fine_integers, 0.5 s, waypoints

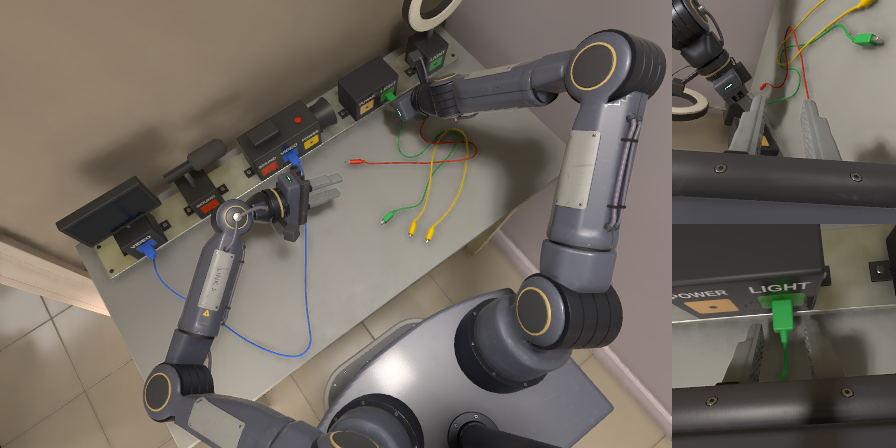R 623 -348 60, 64 1 -77, 1 -100 0, 34. L 496 -79 132, -12 -94 -32, -25 34 -91, 29. Base. Camera 155 119 954, 31 -17 -94, -57 -82 -4
62329,-34831,5970,-29514,-158,-10689,3437,49617,-7879,13194,1923,-23642,16614,2947,0,0,0

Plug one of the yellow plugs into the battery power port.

58259,-32964,8806,-28380,-3898,-10306,3137,49583,-7860,13212,1910,-23647,16633,2947,16,2,1
